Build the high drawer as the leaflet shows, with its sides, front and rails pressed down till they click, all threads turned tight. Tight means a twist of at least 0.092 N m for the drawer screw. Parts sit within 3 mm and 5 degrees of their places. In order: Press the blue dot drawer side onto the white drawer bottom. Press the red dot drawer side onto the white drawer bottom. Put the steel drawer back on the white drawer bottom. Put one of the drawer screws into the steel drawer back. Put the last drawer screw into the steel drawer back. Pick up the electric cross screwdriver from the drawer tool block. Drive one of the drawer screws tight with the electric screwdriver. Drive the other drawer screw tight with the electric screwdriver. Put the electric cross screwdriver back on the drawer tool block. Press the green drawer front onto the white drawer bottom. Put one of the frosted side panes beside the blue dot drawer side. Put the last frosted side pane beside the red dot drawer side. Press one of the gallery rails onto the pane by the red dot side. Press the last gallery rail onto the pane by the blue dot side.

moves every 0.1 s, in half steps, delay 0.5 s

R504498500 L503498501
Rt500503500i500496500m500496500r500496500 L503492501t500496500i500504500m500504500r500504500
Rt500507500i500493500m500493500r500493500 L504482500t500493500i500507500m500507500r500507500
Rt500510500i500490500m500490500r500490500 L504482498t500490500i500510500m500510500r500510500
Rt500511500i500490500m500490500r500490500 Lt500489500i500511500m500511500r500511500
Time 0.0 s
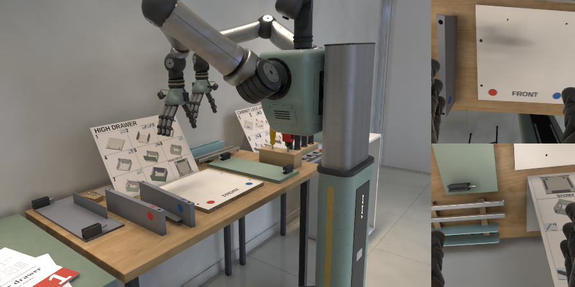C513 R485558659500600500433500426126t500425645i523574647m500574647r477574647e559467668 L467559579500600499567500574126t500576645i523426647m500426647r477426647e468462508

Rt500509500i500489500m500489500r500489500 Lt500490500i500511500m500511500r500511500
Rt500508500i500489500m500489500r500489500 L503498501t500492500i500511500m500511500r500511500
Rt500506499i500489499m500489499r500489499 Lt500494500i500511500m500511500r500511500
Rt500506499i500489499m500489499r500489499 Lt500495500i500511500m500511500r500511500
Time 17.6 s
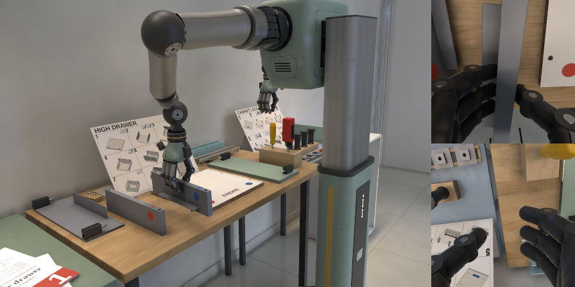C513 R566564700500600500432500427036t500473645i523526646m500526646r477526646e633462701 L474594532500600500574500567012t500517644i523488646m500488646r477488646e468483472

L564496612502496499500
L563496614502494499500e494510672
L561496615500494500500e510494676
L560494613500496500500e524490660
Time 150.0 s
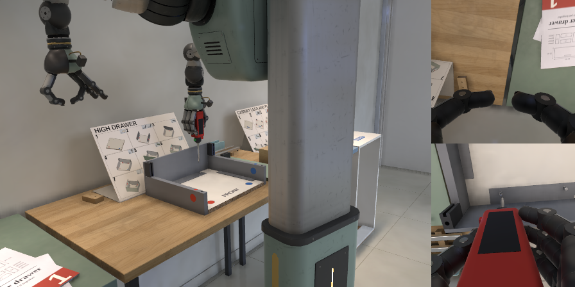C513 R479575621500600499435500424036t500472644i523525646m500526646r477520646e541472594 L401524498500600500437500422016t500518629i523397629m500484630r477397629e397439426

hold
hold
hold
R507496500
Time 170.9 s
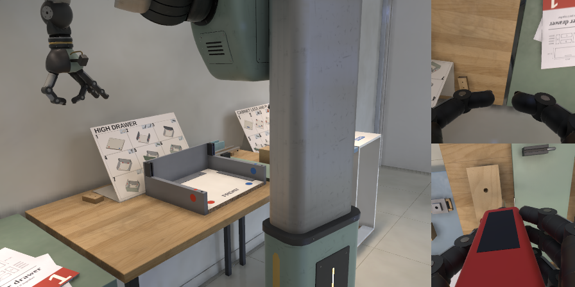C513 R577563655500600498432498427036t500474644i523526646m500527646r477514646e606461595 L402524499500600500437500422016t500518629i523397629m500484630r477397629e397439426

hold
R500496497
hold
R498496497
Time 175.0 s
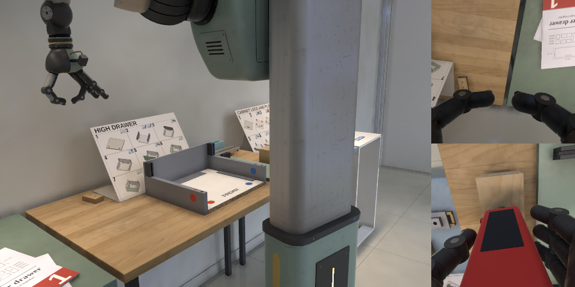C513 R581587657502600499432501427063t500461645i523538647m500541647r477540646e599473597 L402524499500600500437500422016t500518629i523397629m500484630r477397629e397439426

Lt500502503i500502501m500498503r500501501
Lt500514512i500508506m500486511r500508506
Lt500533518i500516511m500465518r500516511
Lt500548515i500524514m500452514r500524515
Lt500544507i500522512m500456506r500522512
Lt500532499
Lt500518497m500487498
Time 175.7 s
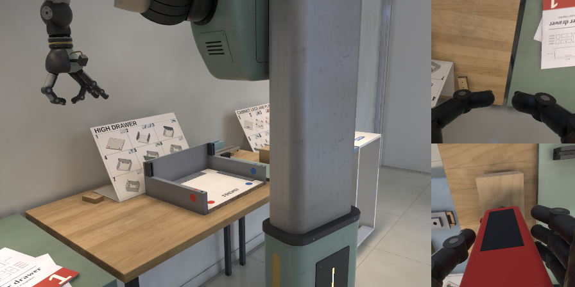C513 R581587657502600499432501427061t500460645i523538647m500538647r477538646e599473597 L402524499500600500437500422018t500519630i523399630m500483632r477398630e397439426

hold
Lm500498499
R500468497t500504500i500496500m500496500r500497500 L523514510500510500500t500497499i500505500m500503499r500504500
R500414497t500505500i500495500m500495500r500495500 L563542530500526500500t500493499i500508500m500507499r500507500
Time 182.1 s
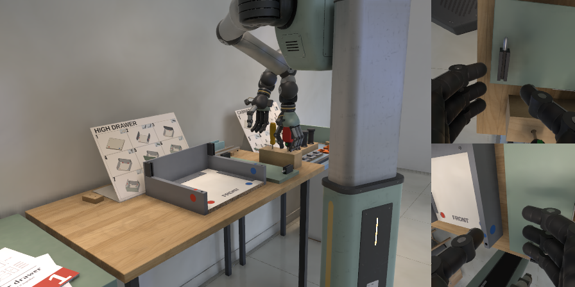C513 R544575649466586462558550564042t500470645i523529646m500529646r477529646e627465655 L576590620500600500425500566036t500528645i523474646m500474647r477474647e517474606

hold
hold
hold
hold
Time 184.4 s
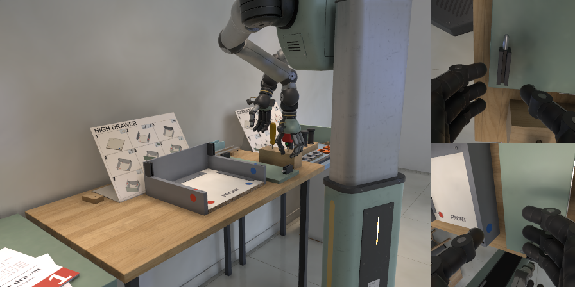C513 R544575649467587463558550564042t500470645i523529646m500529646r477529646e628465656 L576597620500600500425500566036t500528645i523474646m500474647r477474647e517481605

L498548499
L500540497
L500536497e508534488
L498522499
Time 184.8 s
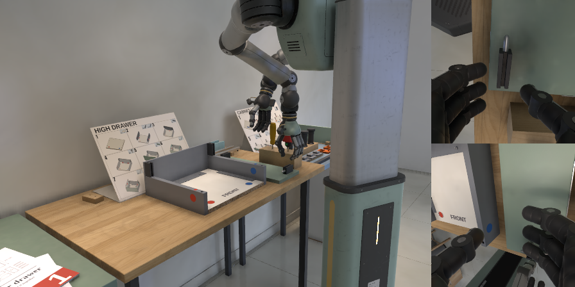C513 R544575649467587463558550564042t500470645i523529646m500529646r477529646e628465656 L576604620500600500426500567036t500528645i523474646m500474647r477474647e518487603

hold
hold
hold
L500498497t500496500i500503500m500504500r500503500
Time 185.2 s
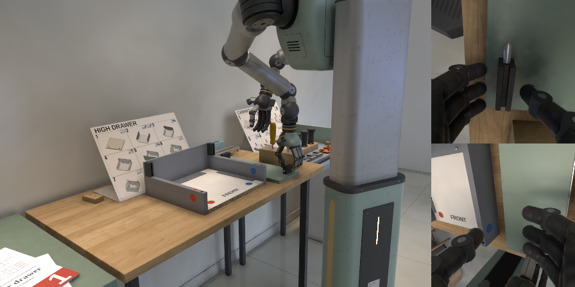C513 R544575649467587463558550564042t500470645i523529646m500529646r477529646e627465656 L576613620500600500426500567036t500528645i523474646m500474647r477474647e520495601

Lt500494500i500505500m500505500r500505500
Lm500505500
Lt500494500i500505500m500505500r500505500
Lt500494500i500505500m500505500r500505500
Lt500495500i500505500m500505500r500505500
Lt500494500i500505500m500505500r500505500
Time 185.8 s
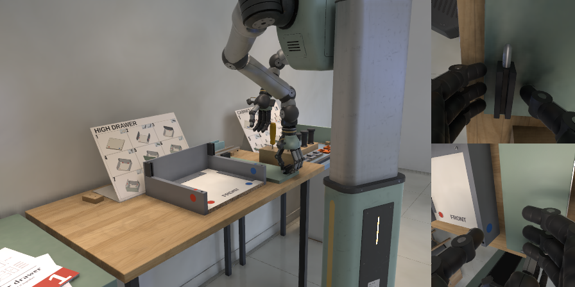C513 R544575649467587463558550564042t500470645i523529646m500529646r477529646e627465656 L576614620500600500426500567033t500527645i523475646m500475647r477475647e520496600

Lt500494500i500505500m500505500r500505500
Lt500499500i500505500m500505500r500505500
Li500505500m500501500r500505500
Lt500489495i500504498m500505498r500505498
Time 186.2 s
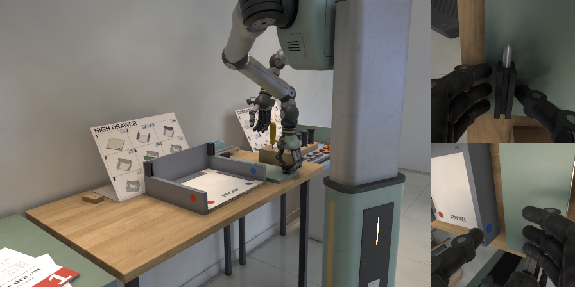C513 R544575649467587463558550564042t500470645i523529646m500529646r477529646e627465656 L576614620500600500426500567021t500520645i523481646m500481647r477481647e520496600

Lt500477490i500509496m500510496r500509496
Lt500469484i500513494m500514494r500513494
Lt500471484
Lt500472485i500514494m500515494r500514494
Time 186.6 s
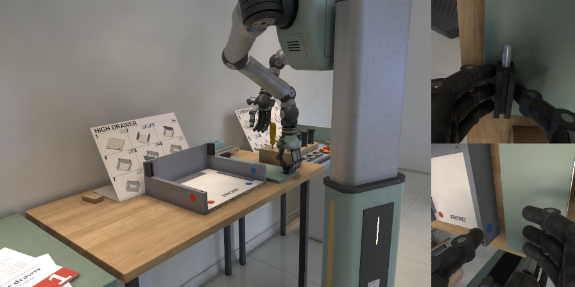C513 R544575649467587463558550564042t500470645i523529646m500529646r477529646e627465656 L576614620500600500426500567015t500518646i523485647m500485647r477485647e520496600

hold
hold
hold
R492512491 L498492493504500495500
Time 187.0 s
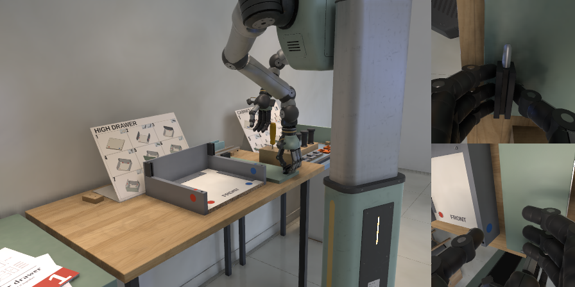C513 R544575650467587463558550564042t500470645i523529646m500529646r477529646e627465656 L575615620500600500426500567012t500516645i523486646m500486647r477486646e520496600

R483524486 L496484489511500491500
R486520485 L492476491517500486500
L489472488521500482500
L486470485524502478500
L486470483525502477500
L485468481528500477500e404502449
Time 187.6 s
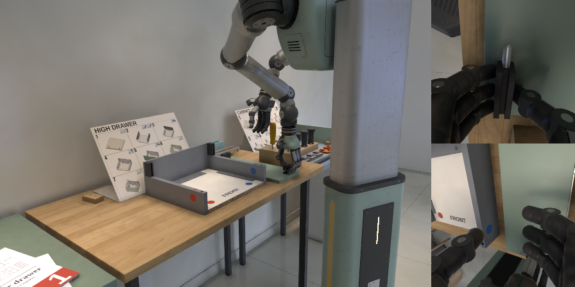C513 R542578648467586462558550564042t500470645i523529646m500529646r477529646e625467655 L575613619503600503426500567012t500516645i523486646m500486647r477486647e516496600

L483468480528500477500e403516432
L480474477527500475500e406524419
L480476477527500475500e414530407
L478478476528500477500e424532399
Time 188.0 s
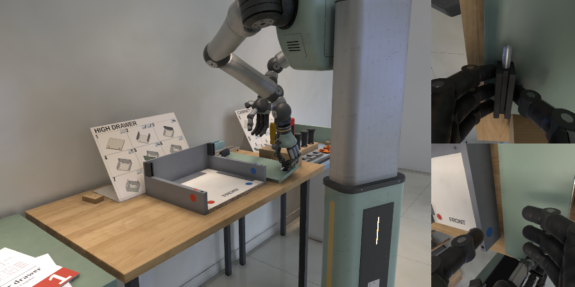C513 R542578648467587463558550564042t500470645i523529646m500529646r477529646e625468655 L573608617518596519427501568012t500515645i523486646m500486647r477486647e499493594

L480480474528500477500e438532398
L478482473529500475500e449534394
R501498498 L477484475529500475500e460534396
L475488473529500475500e472534398
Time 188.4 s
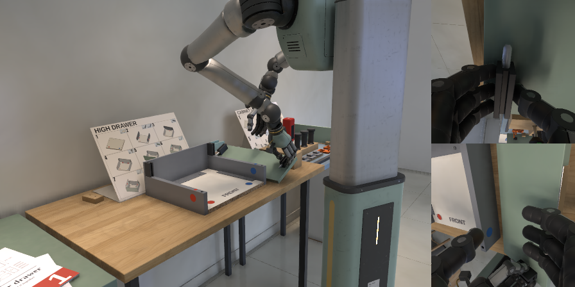C513 R542578648467587463558550564042t500470645i523529646m500529646r477529646e625468655 L570602613534586537426501568012t500515645i523486646m500486647r477486647e479498578

L478490476528500477500e482530408
L482492479521500482500e491522428
L487494481517500486500e496516449
L492496488514500491500e500514466
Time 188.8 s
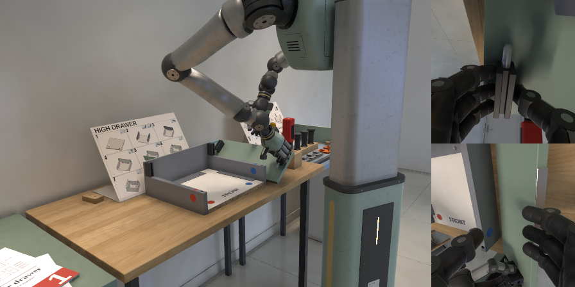C513 R541578648467587463558550564042t500470645i523529646m500529646r477529646e625468655 L565598608548570552426500567012t500515645i523486646m500486647r477486647e467505556

L497498492508500494500e500510476
Le501506487
hold
hold
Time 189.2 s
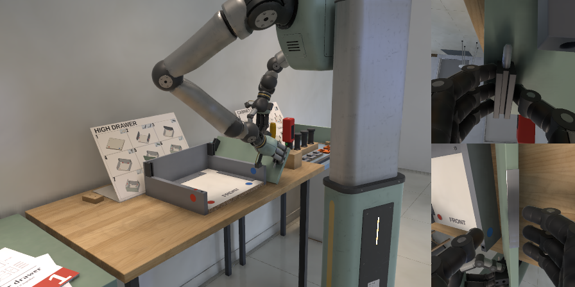C513 R541578648467587463558550564042t500470645i523529646m500529646r477529646e625468655 L561596604557554562426500567012t500515645i523486646m500486647r477486647e464509540

hold
hold
hold
R504498498
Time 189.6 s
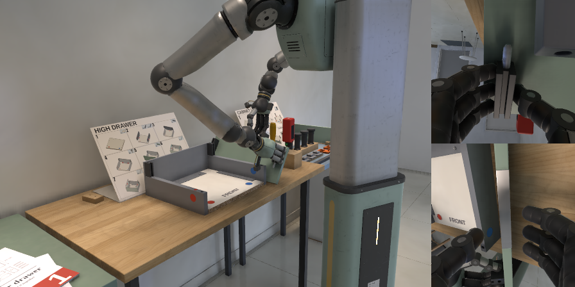C513 R541578648467587463558550564042t500470645i523529646m500529646r477529646e625468655 L561596604558550564426500567012t500515645i523486646m500486647r477486647e464511537

hold
Li500513495r500515493
R503498500
hold
R501502498500502500500
R495522490497502503500
R488544484493502505500
R486550480495502503500
R485544481497502503500
R486538483499502502500
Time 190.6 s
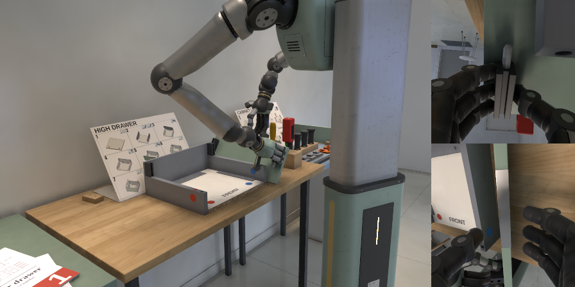C513 R542578648467587463558550564042t500470645i523529646m500529646r477529646e625468655 L561596604558550564426500567012t500516645i523486646m500486647r477486646e464511537

R487532481
R492518488
hold
R503498500
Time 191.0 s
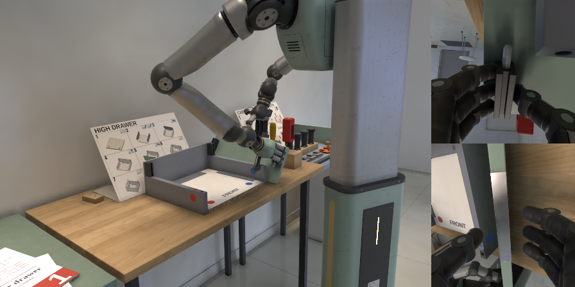C513 R539587645464584460558554561042t500470645i523529646m500529646r477529646e622477653 L561596604558550564426500567012t500516645i523486646m500486647r477486646e464510537

hold
hold
hold
Rt500503500i500497500m500497500r500497500
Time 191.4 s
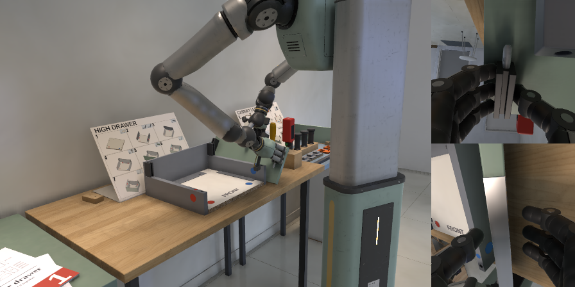C513 R536593642464584460558554561042t500470645i523529646m500529646r477529646e619481651 L561596603558550564426500567012t500516645i523486646m500486647r477486646e464510537

Rt500505500i500495500m500495500r500495500
hold
Rt500505500i500496500m500495500r500495500
Rt500505500i500496500m500496500r500495500
Rt500505500i500496500m500496500r500495500
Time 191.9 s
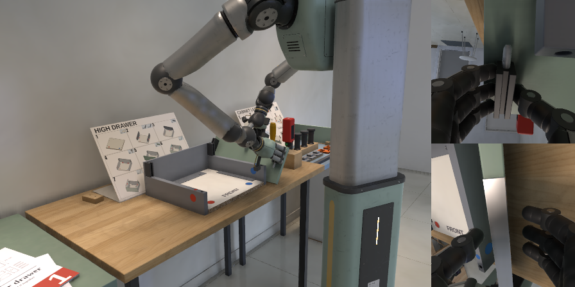C513 R536593642464584460558554561042t500470645i523529646m500529646r477529646e619481651 L561596603558550564426500567012t500516645i523486646m500486647r477486646e464511537

Rt500505500i500496500m500496500r500495500
Rt500505500i500496500m500496500r500495500
Rt500505500i500496500m500496500r500495500
Rt500505500i500496500m500496500r500495500
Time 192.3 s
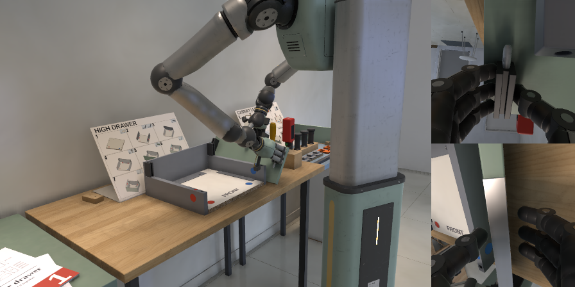C513 R536593642464584460558554561031t500475645i523523646m500523646r477523646e619481651 L561596603558550564426500567012t500516645i523486646m500486647r477486646e464510537

Rt500505500i500496500m500496500r500495500
Rt500502500i500496500m500496500r500495500
Rt500499500i500496500m500496500r500495500
Ri500496500m500496500r500501500
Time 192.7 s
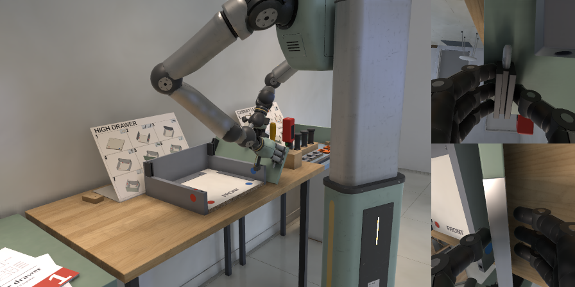C513 R536593642464584460558554561021t500481645i523519646m500519646r477517646e619481651 L561596603558550564426500567012t500516645i523486646m500486647r477486646e464510537

Ri500496500m500495500r500501499
Ri500495500m500495500
Rt500506498i500498499m500498499r500496499
Rt500517493i500494497m500493497r500490497
Rt500527487i500489494m500489494r500485495
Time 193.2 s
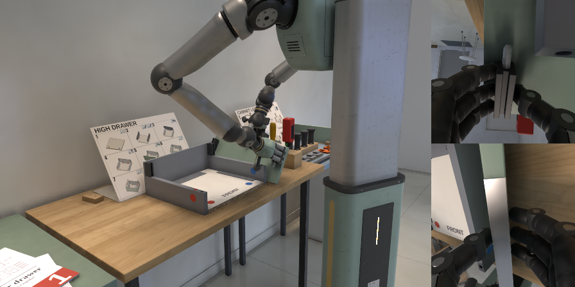C513 R536593642464584460558554561015t500482645i523514646m500514647r477513647e619481651 L561596603558550564426500567012t500516645i523486646m500486647r477486646e464510537

Rt500528486i500486494m500486494r500485495 Lt500473486i500512496m500516493r500516493
Rm500486494r500485494
Rt500526486
hold
Rm500486494
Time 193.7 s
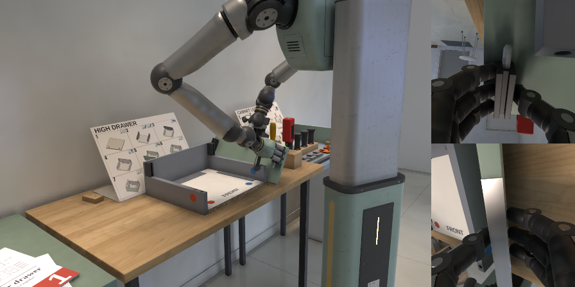C513 R536593642464584460558554561011t500484645i523512646m500512646r477512646e619481651 L561596603558550564426500567012t500516645i523486646m500486646r477486646e464510537

hold
L501498498500500500500
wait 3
Lt500483493i500507498m500510496r500510496
Lt500497499i500501500m500502500r500502500
Lt500501500i500499500m500499500r500499500
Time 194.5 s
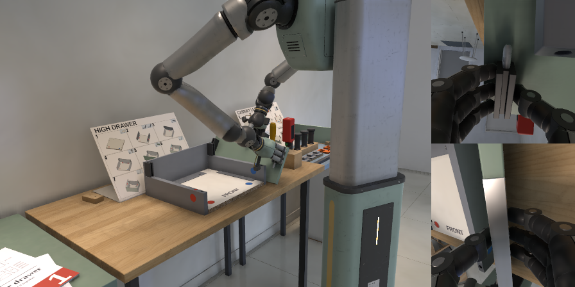C513 R536593642464584460558554561010t500484644i523512646m500512646r477512646e619481651 L561596603558551563426500568013t500516645i523486646m500486647r477485647e464510537

hold
Lt500500499m500499499r500499499
Lt500500499i500499500
Lt500503500i500496500m500496500r500496500
Lt500508500i500491500m500492500r500493500
Lt500511500i500489500m500491500r500491500
Lt500508500i500493500m500493500
hold
Rt500525487r500484493
hold
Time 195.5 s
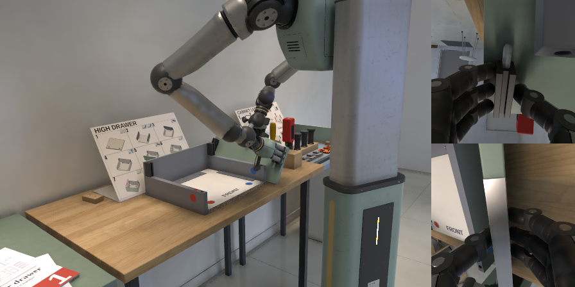C513 R536593642464584460558554561010t500484644i523512646m500512646r477512646e619481651 L561596603558550564426500567021t500520645i523481646m500481646r477481647e464510537

hold
hold
hold
L504500498
hold
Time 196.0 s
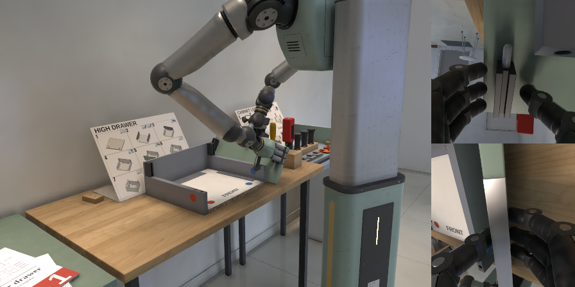C513 R536593642464584460558554561010t500484644i523512646m500512646r477512646e619481651 L561596603558550564426500567036t500528645i523474646m500474646r477474646e464510537

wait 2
R504486495514500491500 L488482484
R502474494524500481500 L475464468
R500470494528500477500 L473454464495500506500
R500474494529500475500 L478452470485500514500
R500478494529500475500 L492448485471500525500
R500484497527500475500 L505448497460500534500e480438560
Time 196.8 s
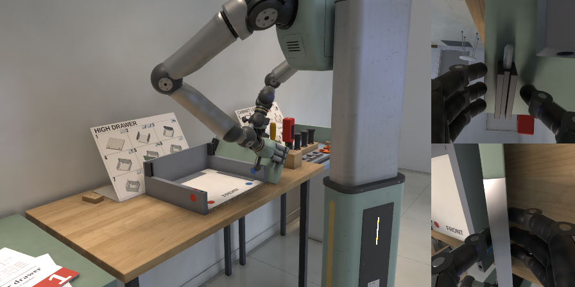C513 R536593642465585461559553561010t500484644i523512646m500512646r477512646e618479651 L561596603558550564426500567036t500528645i523474646m500474646r477474646e463509535

R501488498524500478500 L509452502460500534500
R503492500520500483500 L507462504465500531500
R500492497517500486500e460500476 L506466502469500529500
R501472496512500489500e482496487 L502474501477500523500
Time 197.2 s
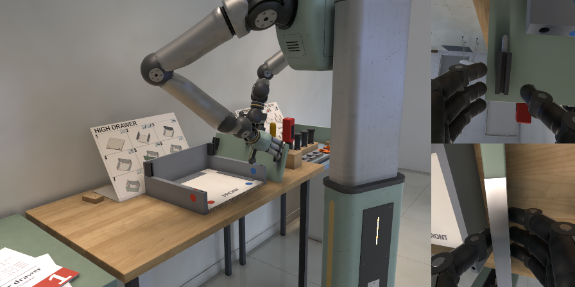C513 R536589641481596481566527570010t500484644i523512646m500512646r477512646e607469649 L554586596554560559426500567036t500528645i523474646m500474646r477474646e456499531

R504446495e502476501 L499488502
R504448498e508472507
R503474497
hold
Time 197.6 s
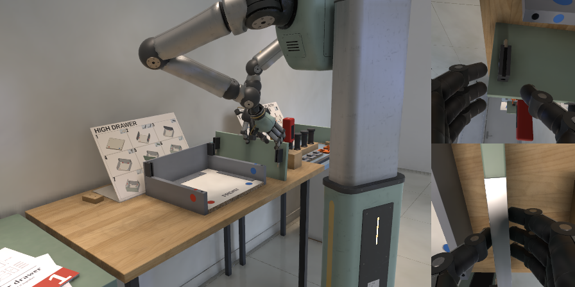C513 R536588642496600497568505573010t500484644i523512646m500512646r477512646e596467643 L555577596537584540426501568036t500528645i523474646m500474646r477474646e458488553

hold
hold
hold
hold
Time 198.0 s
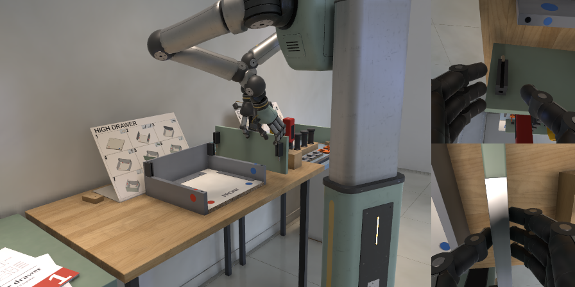C513 R536580641500600501568499573010t500484644i523512646m500512646r477512646e597463644 L554575597531589534426500567036t500528645i523474646m500474646r477474646e460485560

R503492497 L505498497
Rt500524488r500484492
hold
hold
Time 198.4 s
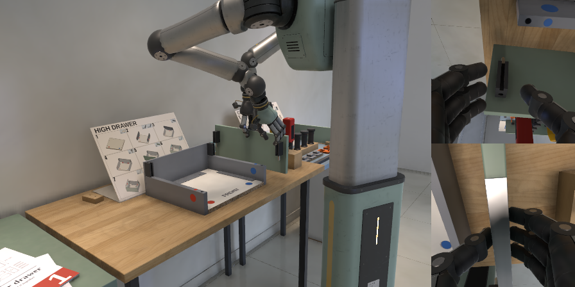C513 R536580642500600501568499573010t500484644i523512646m500512646r477512646e597463644 L554575597531589534426500568036t500528645i523474646m500474646r477474646e460485560

R504458498 L458494484496490505500
R504422498 L411488471489482509500
R501404498 L392484462486480509500e458448424
R503406497 L391484461486478509500e463448420
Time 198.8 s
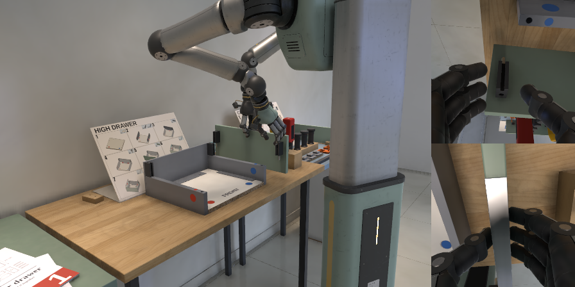C513 R536580641500600501568500573010t500484644i523512646m500512646r477511646e596463644 L555575596531589534426500568036t500528645i523474646m500474646r477474646e460485560

R503410497 L394486463486478509500e470454418
R504408501 L394486466486478509500e477458417
R504408501 L394486466486480509500e483460416
R504414498 L394486463485480508500
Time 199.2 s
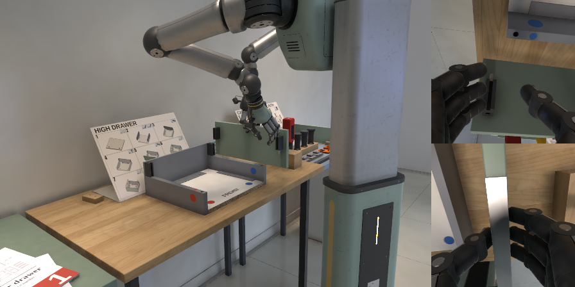C513 R536570642500600501568500573010t500484644i523512646m500512646r477511646e599454645 L542574593525592531421500561036t500528645i523474646m500474646r477474646e454478549

R503444497 L394484463485478508500
R503478497 L393484465486478507500
L393486465485480505500
L390486465485478505500
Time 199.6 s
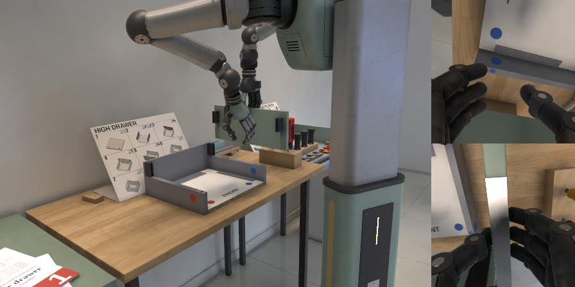C513 R536551641500600501568500573010t500484644i523512646m500512646r477511646e603442645 L518571585514596525412500547036t500528645i523474646m500474646r477474646e448469529

L391486466485478505500
Ri500485493m500485493r500484493 L395486465483480504500
L393484465483480504500
L400484469485480505500
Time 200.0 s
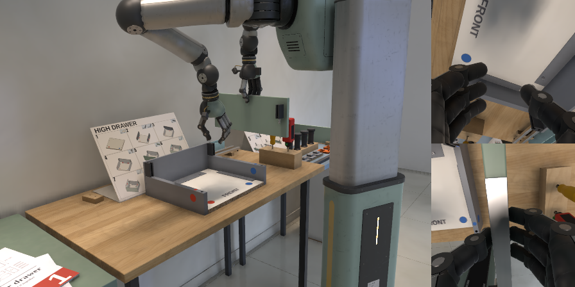C513 R536542641500600501568500573010t500484644i523512646m500512646r477511646e604438644 L494568578507598517406501533036t500528645i523474646m500474646r477474646e449465510

L440490480490488505500
L481496491
hold
hold
